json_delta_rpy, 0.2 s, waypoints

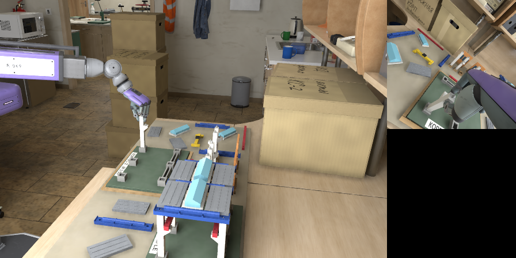R 583 348 178, -2 1 -100, 99 11 -2, 0, tips 16 34 121, 16 59 122, 7 32 70, -8 29 64, -17 31 56. Base. Camera 1170 -822 673, -27 88 -38, 95 30 2

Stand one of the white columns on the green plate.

{"arm": {"position": {"x": -0.5, "y": 0.2, "z": -10.3}, "thumb": {"thumb_x": 2.3, "thumb_y": 15.1, "thumb_z": -6.0}, "index": {"index_x": 2.0, "index_y": -12.9, "index_z": -4.0}, "middle": {"middle_x": 0.0, "middle_y": -0.1, "middle_z": 0.2}, "ring": {"ring_x": 0.0, "ring_y": -0.1, "ring_z": -0.8}, "little": {"little_x": 0.7, "little_y": -0.4, "little_z": 1.4}}, "base": {"forward": -0.3, "left": 0.0, "turn_left": 0.0}}
